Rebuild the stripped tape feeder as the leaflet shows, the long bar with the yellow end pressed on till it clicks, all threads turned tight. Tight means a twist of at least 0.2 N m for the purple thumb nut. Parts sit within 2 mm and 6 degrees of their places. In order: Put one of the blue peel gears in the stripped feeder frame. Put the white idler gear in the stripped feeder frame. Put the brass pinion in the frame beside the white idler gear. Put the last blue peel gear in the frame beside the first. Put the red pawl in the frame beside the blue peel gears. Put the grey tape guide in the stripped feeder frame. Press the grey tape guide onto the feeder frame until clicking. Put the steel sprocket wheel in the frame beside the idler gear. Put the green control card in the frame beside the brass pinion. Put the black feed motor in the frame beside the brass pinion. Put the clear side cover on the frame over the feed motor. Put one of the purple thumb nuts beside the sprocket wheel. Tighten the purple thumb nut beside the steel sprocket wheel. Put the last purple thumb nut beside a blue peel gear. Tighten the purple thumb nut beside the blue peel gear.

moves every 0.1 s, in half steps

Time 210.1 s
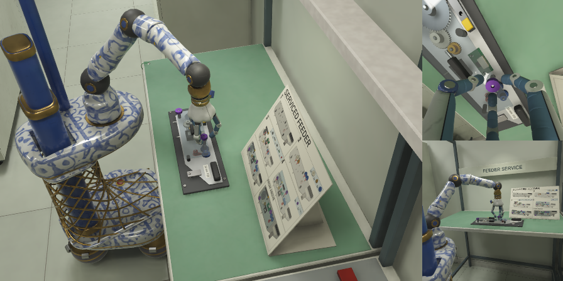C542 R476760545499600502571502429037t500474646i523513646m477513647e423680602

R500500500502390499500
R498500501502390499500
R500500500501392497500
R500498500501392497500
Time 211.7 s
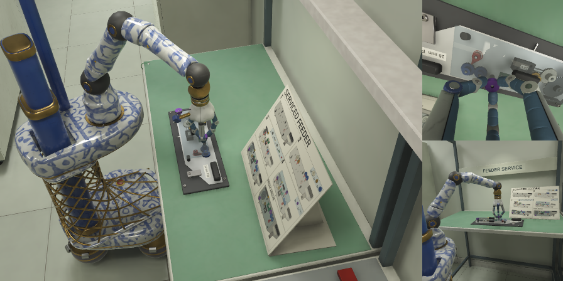C542 R476760546500600502514499599020t500481646i515508645m485510645e415677594

R500498500499610503500t500511495i487493493m513491493
R500500500500610500500t500513494i484491491m516488491
R499500498498610501500t500515493i482489489m518487489
R499498498498610501500t500517491i479488487m520486487
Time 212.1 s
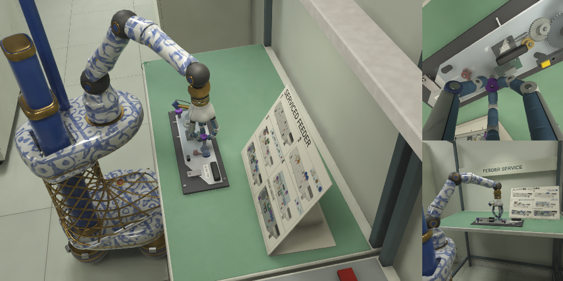C542 R476760545499600501582500557020t500482645i515509645m485510645e418678597

R500498500498608501500t500518491i478486486m523485485
R498500501500608500500i479487486m521485486
R497500499501610502500t500517491i480487487
R497498499501610502500t500516492i481488488m519486487
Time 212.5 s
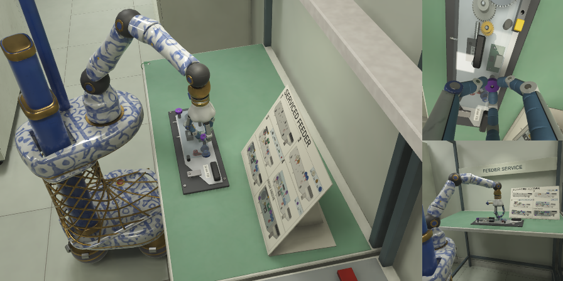C542 R477760545499600502598501478019t500482645i515509645m485510645e420679600

R498498501498608501500
R498500501498608501500t500515492i482488488m518486488
R498500501498608501500e519512521
R498498501498608501500
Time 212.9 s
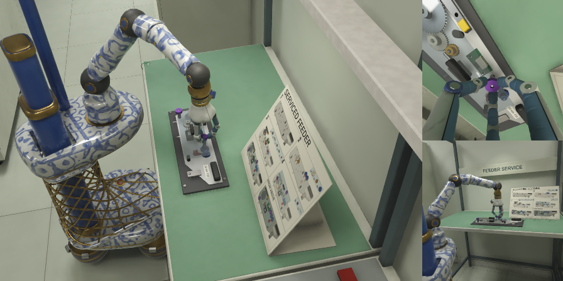C542 R476760545499600501551501414019t500481646i515508645m485509645e424681604

R498498501500608500500
R498498501500608500500
R499500503499610503500t500517492i481488488m519485488
R499500503499610503500
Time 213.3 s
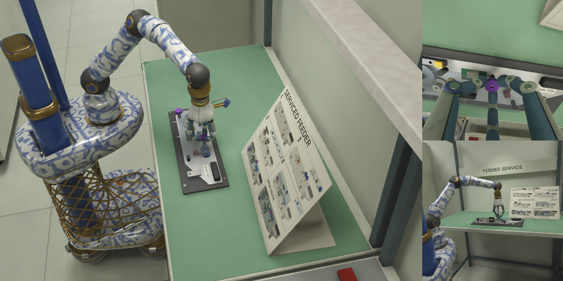C542 R476760545499600501482501402019t500481646i515508645m485509645e428684607

R499498503500608500500
R499498503500608500500e522518521
R501500502498610501500t500515492i482488489m517485488
R501500502498608501500t500514493i483489490m515486489
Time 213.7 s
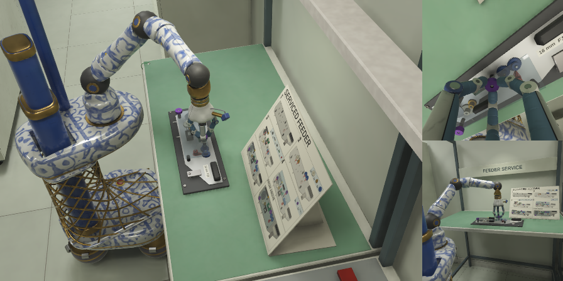C542 R476760545499600502410500456019t500481646i515508645m485509646e432687611

R501500502498608501500t500513494i485490491m515486490
R501500502498610501500m514487490
R501500502498610501500t500510496i489492494m511490493
R503500501500608500500t500503499i496497498m504497498
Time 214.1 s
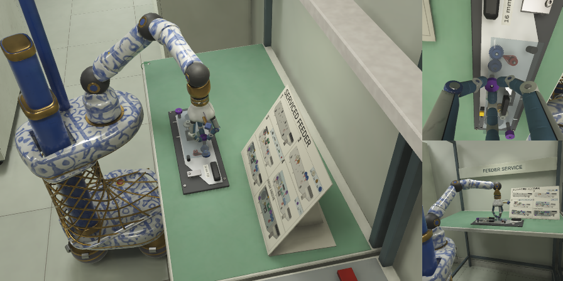C542 R476760545499600501403499525020t500481646i515508645m485508646e436691615

R503500501500600500500t500499500i500501500m499500500
R502500499501564502500t500499500i501501500m499500500
Rt500498500m498500500
R500500500500504500500t500498500i501501500m498500500
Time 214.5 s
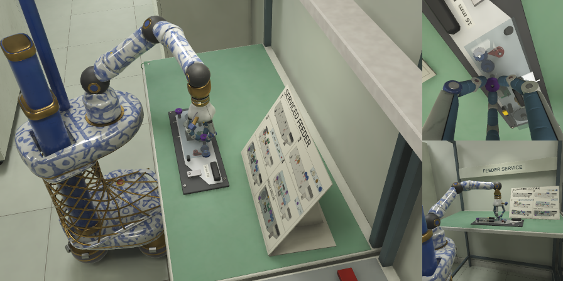C542 R476760545499600502433498575024t500479646i517509646m483510646e438694616

Rt500495500i504503500m495502500
Ri506504500m494503500
Rt500496500m495503500
R500500500500492500500
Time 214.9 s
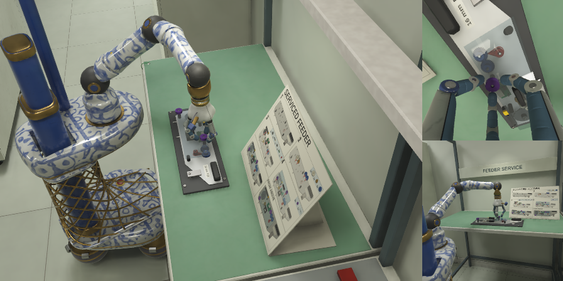C542 R476760545499600502434498575034t500475646i521512646m478512646e438694616

R499500498500454500500e498496497
R499500498500412500500
R500500500500394500500
R500498500502392499500
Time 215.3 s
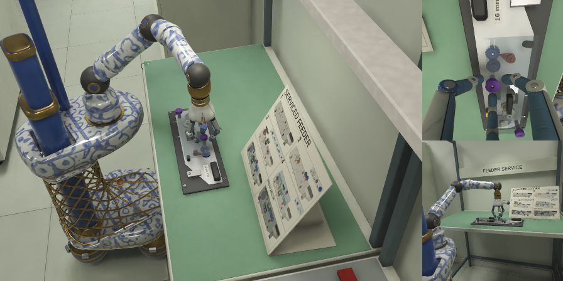C542 R476760545499600501405499530038t500473646i523514646m477513646e436692614

R500498500502392499500i500500501
R499500498502392499500
R500500500502392499500
R500498500501392497500
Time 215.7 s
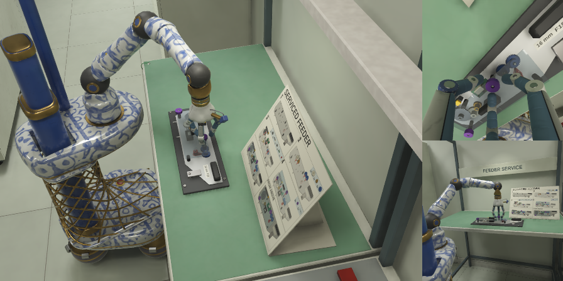C542 R476760545499600502408500460037t500473646i524514647m477512646e432687610

R498498501501392497500e483486490
R500498500502392499500
R500500500500392500500
R499500498502392499500
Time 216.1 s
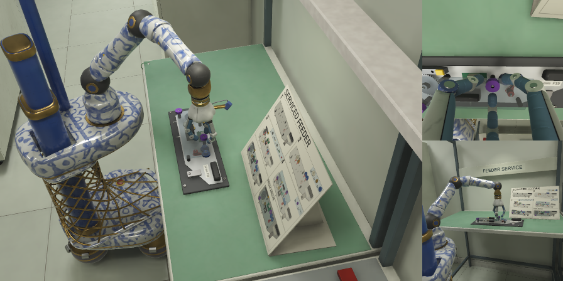C542 R476760545499600501477501403038t500473646i524514647m477513646e428684608

R500500500502392499500
R502500499502392499500
R500500500502390499500
R500498500501390497500
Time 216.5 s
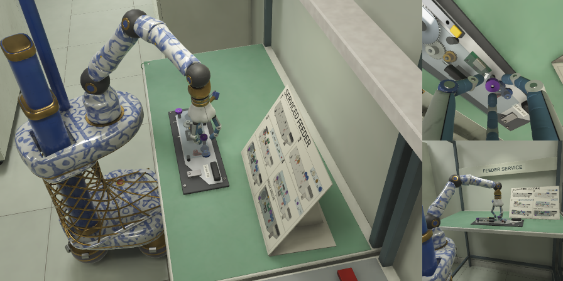C542 R476760545499600502556502417038t500473646i524514647m477513646e424681603

R498498501502392499500
R498500501500392500500
R500500500500392500500
R500500500502392499500
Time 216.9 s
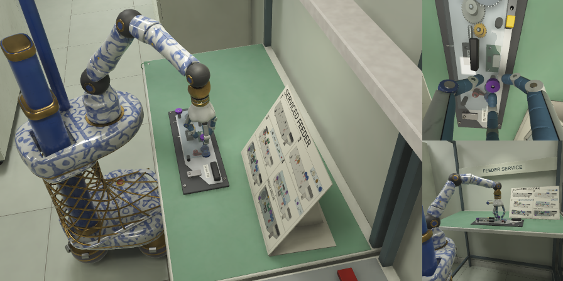C542 R476760545499600501599501484038t500473646i524514647m477513646e420679600

R502498499502392499500
R500498500502392499500
R500500500502392499500
R500502500502392499500t500502501i498498500m502499501
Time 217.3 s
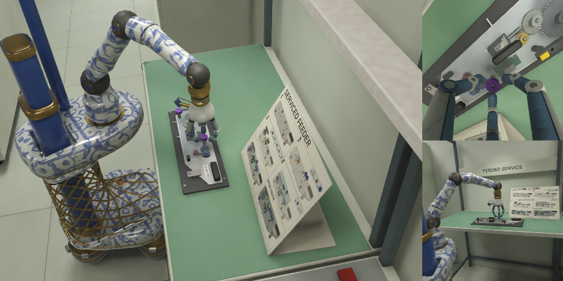C542 R476760545499600502579500561038t500473646i524514647m477513646e417678596

R500500500502392499500t500502499i496497498m503499499
R498498501501390497500t500508497i488493495m511494496
R498498501501392497500t500504500i496498500m503498500
R500500500500398500500m502499501
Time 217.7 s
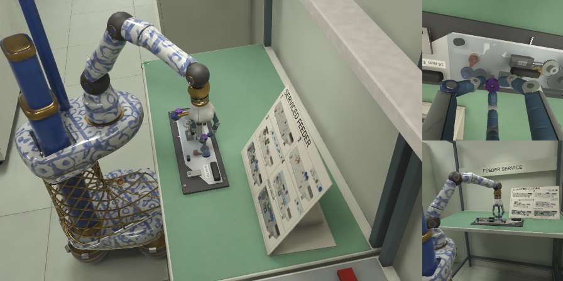C542 R476760545499600502509498600024t500479645i516509644m482510645e414678593

R502500499500436500500t500501502i505503502m497503502
Rt500503499i496498499m504498499
Rt500511495i485491493m515491493
Rt500518491i475486486m524486486
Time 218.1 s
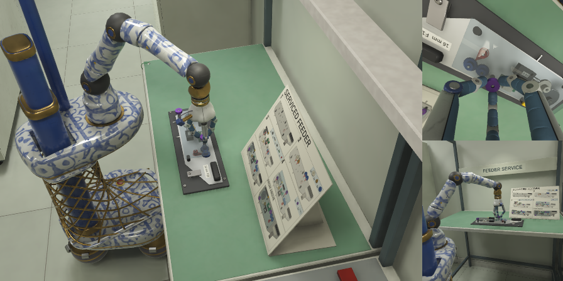C542 R476760545499600502481498598025t500480646i518510646m482510646e414678591

R500500500500506500500t500519490i475485484m524486485
R500498500500540500500
R500498500498578501500t500519490i476485484m523486485e512500518
R500498500498596501500t500520489i474484482m524485483
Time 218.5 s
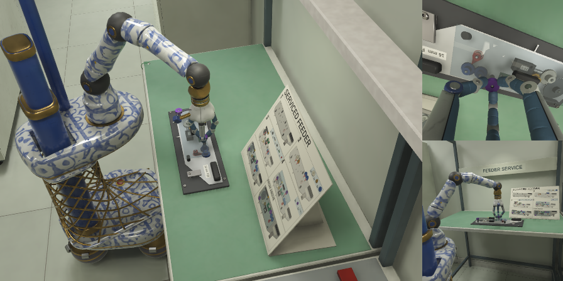C542 R476760545499600502511499599019t500482645i515509645m486510645e415678593

R500498500498598501500t500523486i471483478m527482479
R499498498500596500500t500526484i468481475m529481476
R499498498500598500500t500527483i467480473m531480474
R499498498498598501500
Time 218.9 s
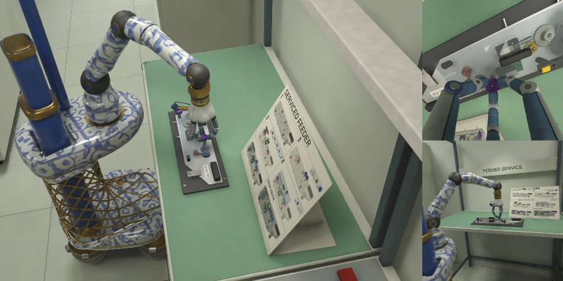C542 R476760545500600502569499573019t500482645i515509645m486510645e417678596

R500498500499596503500
R498498501498598501500
R498498501498598501500m529479475
R498498501500598500500
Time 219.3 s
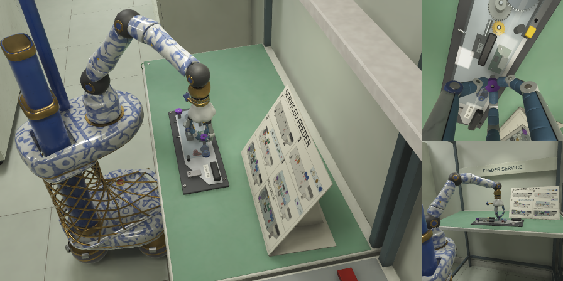C542 R476760545499600501600501499018t500482645i515509645m487510645e420679599

R498498501500598500500
R498498501499596503500
R498498501499596503500
R498498501498598501500m529478475
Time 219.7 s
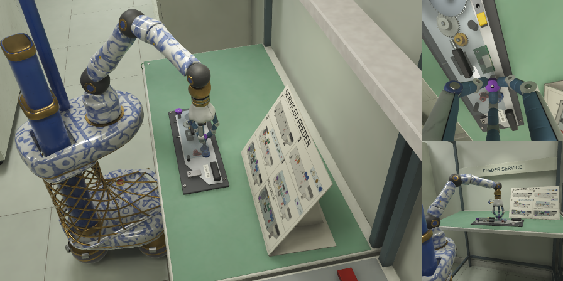C542 R476760545499600502573502432018t500482645i515509645m486510645e423680602

R498498501500594500500
R498498501500578500500e516508516
R498498501498558501500
R499498503498548501500
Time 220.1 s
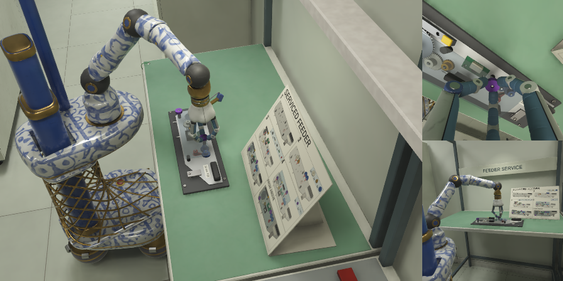C542 R476760545499600502528502404018t500482645i515508645m486510645e425682605

R498498501500546500500
R500498500500548500500m528477475
R500498500500548500500
R501498502500546500500t500525486i469482476m526478478
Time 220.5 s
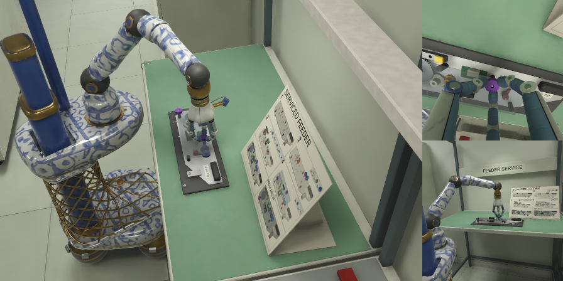C542 R476760545500600501487501401018t500482645i515508645m486509645e427683607

R501498502501546502500t500519490i475485483m519481485
R501498502499548503500t500521488i473484480m522480482
R501498502498548501500t500525485i470482476m525478478
R501498502500548500500t500528483i467482473m528477475
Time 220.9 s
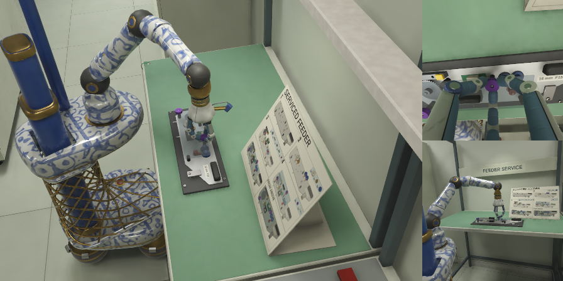C542 R476760545499600501453501412019t500482645i516507645m486509645e429684608

R501498502500548500500
R501498502500548500500i466482473m527476475
R501498502500544500500
R501498502498534501500
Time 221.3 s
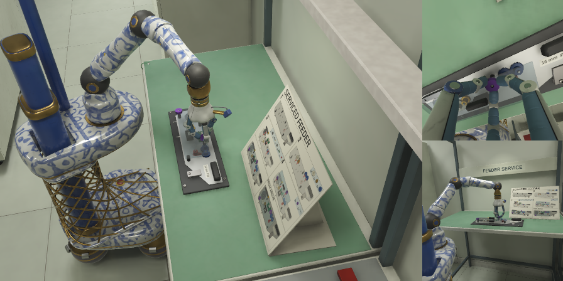C542 R476760545499600502426501433019t500482645i516506645m487510645e430685610

R501498502498524501500i465484473m525474475
R503498501500518500500
R503498501500516500500
R503498501500516500500t501528483i464485473m524472475
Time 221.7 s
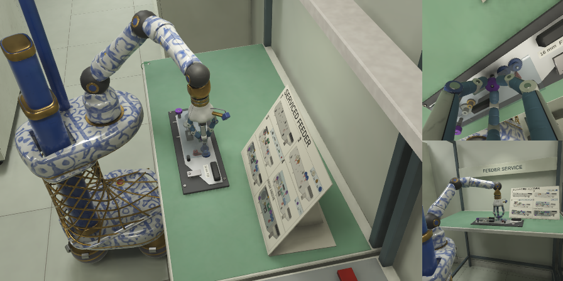C542 R476760545499600501417500445019t500482645i517506645m488511645e431686611

R503498501500516500500
R503498501500516500500
R500500500500498500500
Rt501527483i464486473m523471475
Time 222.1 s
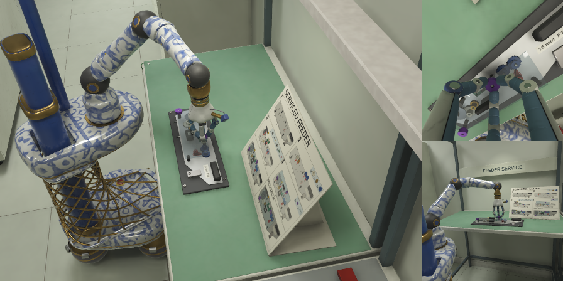C542 R476760545499600502413500450019t500482645i517506645m488510645e431686611

hold
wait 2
Rt501523487i471487480m521476479
Rt500509496i488495494m509491494
Rt500499500i500499500m500500501
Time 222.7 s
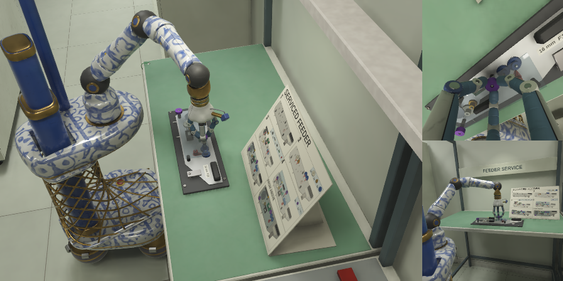C542 R476760545499600502414500448019t500481645i516507645m487510645e431686611

Rt500499500i501500500m499500500
Rt500498500i501501500m498500500
Ri501501499m498500499
Rt500496500i504503500m494502500
Rt500494500i505505500m492502500
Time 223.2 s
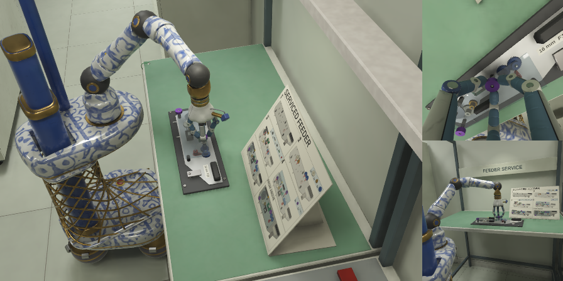C542 R476760545499600502414500449025t500478646i519508645m485512645e431686611

Rt500495501i504505501m492502501
Rm495501501
R500498500i501502501m498500501
R500490500
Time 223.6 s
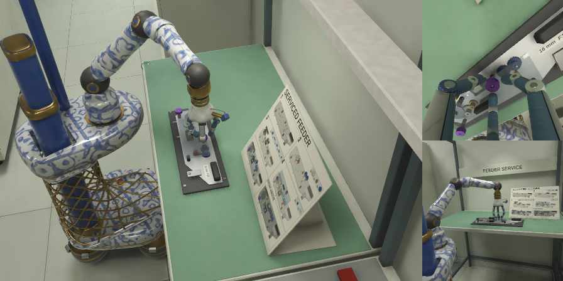C542 R476760545499600502414500449037t500473647i523513646m477514646e431686611

R500478500
R497458499
R491440497
R477424494
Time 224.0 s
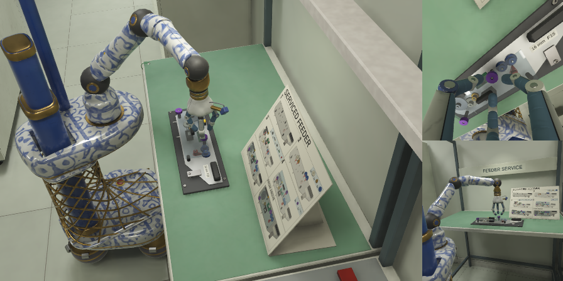C542 R476753545499600501414500449038t500473647i523513646m477514646e429684610

R463416492
R452420490
R447430490
R455448492
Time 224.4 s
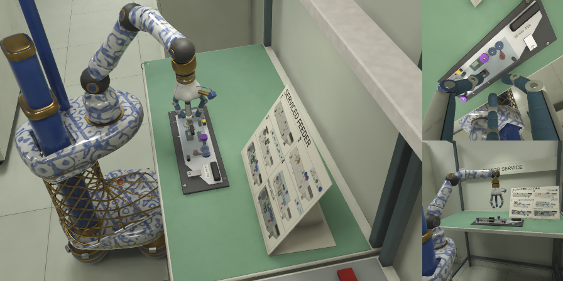C542 R466735543500600501414500449038t500473647i523513646m477514646e421678610

R469466494
R485484496
hold
hold
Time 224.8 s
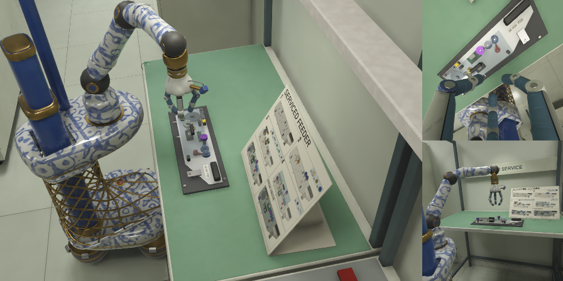C542 R461730542499600501414500449038t500473647i523513646m477514646e418676609

hold
hold
hold
hold
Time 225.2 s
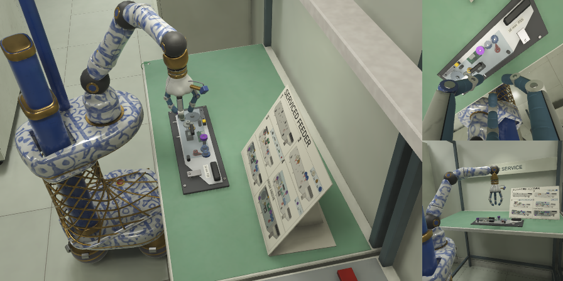C542 R462730542499600502414500449038t500473647i523513646m477514646e418676609

hold
hold
hold
hold
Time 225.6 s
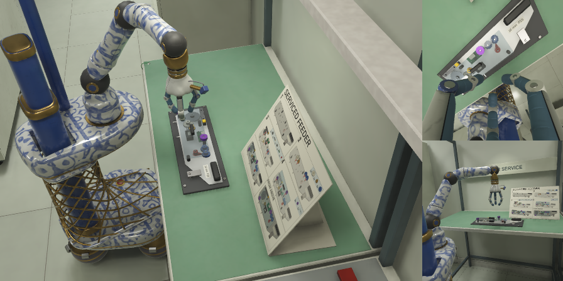C542 R462730542499600502414500449038t500473647i523513646m477514646e418676609

done
